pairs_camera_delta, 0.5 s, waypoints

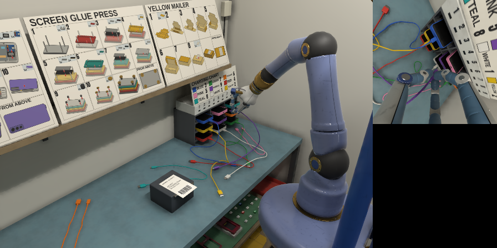R 218 -66 1399, -47 53 71, 26 -68 69, 5, tips 0 -13 146, 5 3 141, -11 7 146. Base. Camera 759, 0 -89 -45

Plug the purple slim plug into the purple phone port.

position x=+13 y=+40 z=+82 rotation rx=+0.5 ry=-0.1 rz=+0.3 grip=-5 thumb thumb_x=+1 thumb_y=+9 thumb_z=-5 index index_x=-1 index_y=-1 index_z=-1 middle middle_x=+11 middle_y=-11 middle_z=-7 | base forward=+0 left=+0 turn_left=+0.0
